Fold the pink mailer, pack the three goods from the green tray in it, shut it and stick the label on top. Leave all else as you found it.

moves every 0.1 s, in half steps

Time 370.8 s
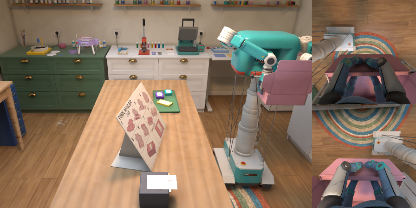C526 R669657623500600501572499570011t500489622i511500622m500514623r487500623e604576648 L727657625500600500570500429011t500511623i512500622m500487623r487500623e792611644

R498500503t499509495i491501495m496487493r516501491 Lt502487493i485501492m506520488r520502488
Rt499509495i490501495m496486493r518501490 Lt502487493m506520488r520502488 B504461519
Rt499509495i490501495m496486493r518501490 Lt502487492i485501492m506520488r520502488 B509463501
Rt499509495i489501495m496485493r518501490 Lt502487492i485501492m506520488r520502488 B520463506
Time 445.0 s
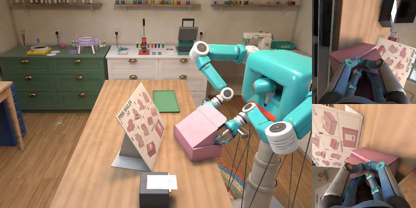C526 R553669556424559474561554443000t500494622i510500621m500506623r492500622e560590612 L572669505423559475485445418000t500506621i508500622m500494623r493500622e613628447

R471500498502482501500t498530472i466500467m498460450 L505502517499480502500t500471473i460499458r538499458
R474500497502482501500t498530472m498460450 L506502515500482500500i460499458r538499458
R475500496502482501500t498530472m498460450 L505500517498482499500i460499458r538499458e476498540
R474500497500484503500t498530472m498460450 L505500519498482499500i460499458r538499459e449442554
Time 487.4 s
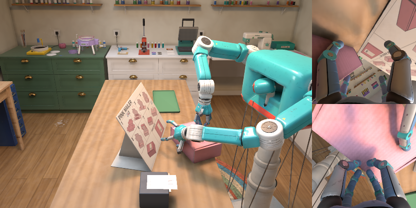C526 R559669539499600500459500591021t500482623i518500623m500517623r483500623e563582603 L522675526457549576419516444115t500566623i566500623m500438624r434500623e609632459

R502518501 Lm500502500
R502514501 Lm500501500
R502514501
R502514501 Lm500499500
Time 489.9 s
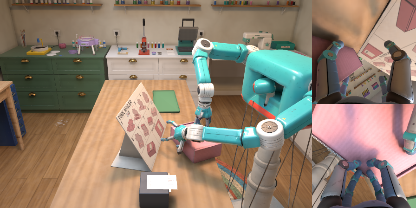C526 R559673539499600500459500591021t500483623i517500623m500517623r484500622e563585603 L522675526457550575419515444119t500566623i566500623m500434623r434500623e609632458

hold
Rr495500503 L500500500t500498500i498500500m500502500r502500500
R502500501r494500503 L496480499t500490500i490500500m500511500r510500500
R502484501 L489450494t500488500i488500500m500512500r512500500
R502468501r494500503 L492432491i488500500m500512500r512500500e489450479
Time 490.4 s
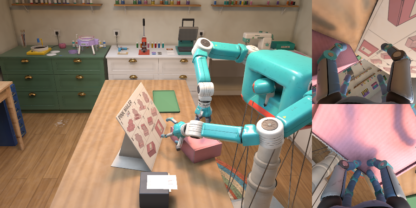C526 R559671539500600500459500591021t500483623i518500624m500517623r481500624e563584603 L520670525457550575419515444103t500558624i558500623m500442623r441500623e608629457

R504460501i499500500r499500500 L499428492t500494500i488500500m500512500r512500500e493446474
R504460501r503500499 L505428491t500496500i488500500m500512500r512500500e495450473
R502462501r504500498 L507430488t500496500i488500500m500512500r512500500e502452471
R500472500 L509452463481504511500t500494500i488500500m500512500r512500500
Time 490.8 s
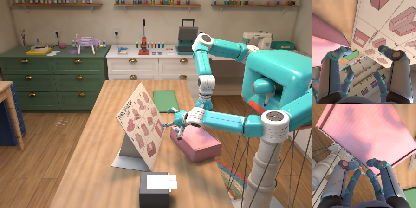C526 R559661539499600500459500591021t500482623i517500624m500517623r481500624e563579605 L521653522456551574418513444081t500551623i543500623m500456623r456500623e607618451

L509488431455508528500t500492500i488500500m500512500r512500500
L509508411440510537500t500491500i488500500m500512500r512500500
L508512407436512539500t500491500i488500500m500512500r512500500e526436454
L509512408438512540500t500488500i489500500m500511500r511500500e523436462
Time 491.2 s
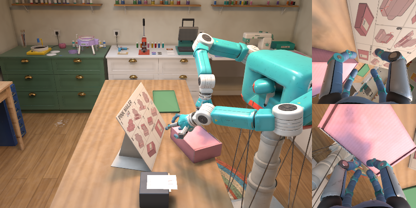C526 R559661539499600500459500591021t500482623i517500624m500517623r482500624e564578605 L522654503445565552417467455057t500540624i530500623m500470623r469500623e612606441

L511514409439510538500t500488500i495500500m500505500r505500500
L512516410439510538500t500487500i496500500m500504500r505500500
L513518413442512538500t500494498i491500497m500509497r509500497
L514520414442512538500t500497500i498500500m500502500r502500500
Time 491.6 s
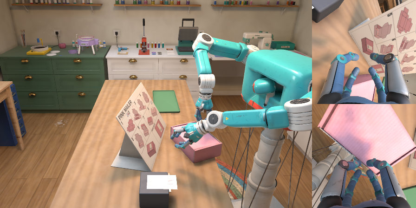C526 R559661539499600500459500591021t500482623i517500624m500517623r482500624e564578605 L524658483429565528430430485037t500528623i523500622m500477622r477500622e618597434

L514524414440512537500t500492497i489500496m500510496r510500496
L514526412439512538500t500481493i478500489m500522489r522500489
L515528410438512540500t500498500i499500500m500502500r502500500
L516528408437512542500i509500504m500491504r491500504
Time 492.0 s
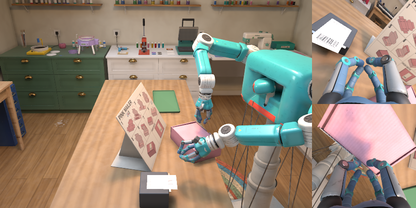C526 R559661539499600500459500591021t500482623i517500624m500517623r482500624e564578605 L527663463414550508453416527016t500518620i511500618m500489618r489500618e628607425

L518528407437512542500t500509504e565580472
L518530410438512540500i510500503m500490503r490500503
L516528416442512538500e569598493
L513524432452510531500e563598504
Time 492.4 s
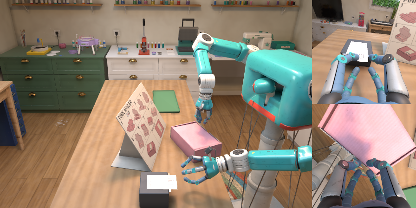C526 R559661539499600500459500591021t500482623i517500624m500517623r482500624e564578605 L530668444403526500481427565035t500524623i524500623m500476623r476500623e642625421

L511516460474504517500
L504504488
hold
hold
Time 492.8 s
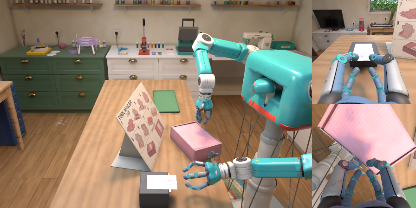C526 R559661539499600500459500591021t500482623i517500624m500517623r482500624e564578605 L530669441402521499485431571036t500524623i525500623m500475623r475500623e647633422

hold
L493516499
L484528498
L477526497
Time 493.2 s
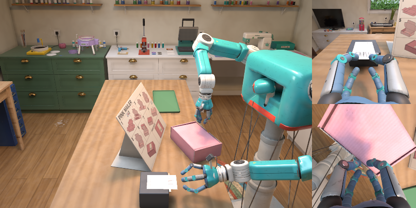C526 R559661539499600500459500591021t500482623i517500624m500517623r482500624e564578605 L528673440402521499485431570036t500524623i525500623m500475623r475500623e646636424

L471516498
L467508500499498502500
L469502501
L482500501500500500500
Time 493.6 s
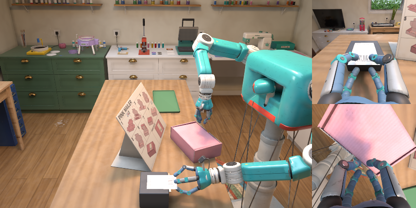C526 R559661539499600500459500591021t500482623i517500624m500517623r482500624e564578605 L522674440402520498485431571036t500524623i525500623m500475623r475500623e640639429

hold
hold
hold
Lt500496500i496500500m500504500r504500500
Li495500500m500505500r505500500
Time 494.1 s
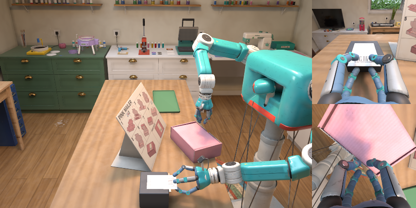C526 R559661539499600500459500591021t500482623i517500624m500517623r482500624e564578605 L521674440402520499485431571033t500523623i523500623m500477623r477500623e640639429

Lt500496500i495500500r505500500
Lt500496500i495500500m500505500r505500500
Lt500496500i495500500m500505500r505500500
Lt500496500i495500500m500505500r505500500
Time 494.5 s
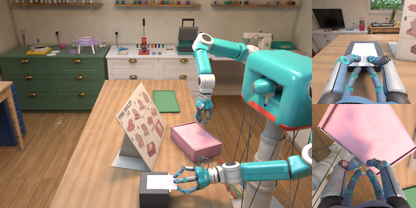C526 R559661539499600500459500591021t500482623i517500624m500517623r482500624e564578605 L521674440402520499485431571022t500518623i518500623m500482623r482500623e640639429

Lt500496500i495500500m500505500r505500500
Lt500496500i495500500m500505500r505500500
Lt500496500i495500500m500505500r505500500
Lt500496500i494500500m500505500r506500500
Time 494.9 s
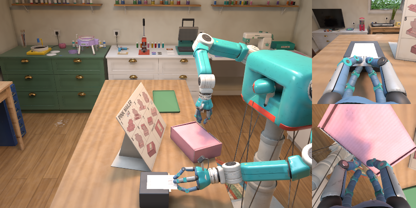C526 R559661539499600500459500591021t500482623i517500624m500517623r482500624e564578605 L521674440402520499485431571012t500513623i513500624m500487623r488500624e640639429

Lt500496500i494500500m500506500r506500500
Lt500496501i494500500m500506500r506500500
Lt500496500i494500499m500506499r506500499
Lt500495500i498500499m500506499r506500499
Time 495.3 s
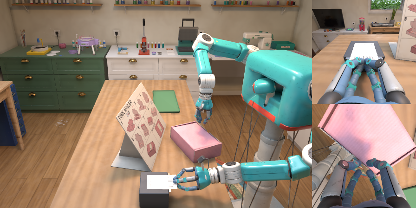C526 R559661539499600500459500591021t500482623i517500624m500517623r482500624e564578605 L521674440402520499485431571004t500509624i508500624m500492624r492500624e640639429

Lt500493496i489500494m500511494r511500494
Lt500481486i471500477m500528477r529500477
Lt500472475i460500459m500539459r539500458
Lt500477482i465500468m500534469r534500468
Lt500477482i464500466m500534467r535500466
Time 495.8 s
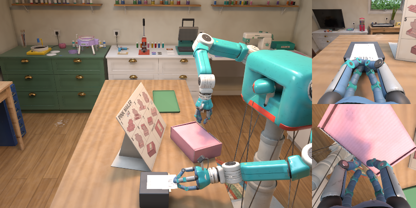C526 R559661539499600500459500591021t500482623i517500624m500517623r482500624e564578605 L521674440402520498485431571000t500505621i506500623m500494623r495500623e639639429

Lt500475479i462500460m500537461r537500461
Lt500473475i460500454m500539455r539500455
Lt500472474i459500451m500540452r540500452
hold
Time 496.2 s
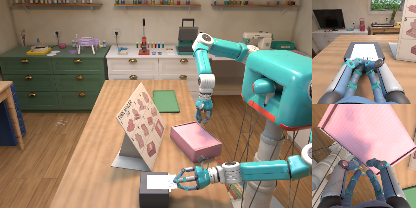C526 R559661539499600500459500591021t500482623i517500624m500517623r482500624e564578605 L521674440402520498485431571000t500505621i506500623m500495622r495500623e639639429

L504502501i459500452
L504486501
L506466499
L508454499t500474477i461500456m500539456r539500456
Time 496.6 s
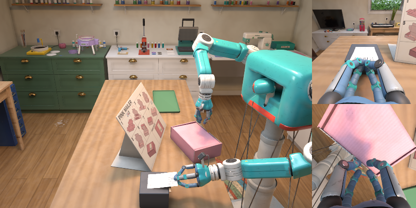C526 R559661539499600500459500591021t500482623i517500624m500517623r482500624e564578605 L521670440402520499485431570000t500505621i506500623m500495622r495500622e639635427

L508452499t500479483i465500466m500534466r534500466
L507454501t500480485i467500469m500533469r533500469
L507456501
L507456501
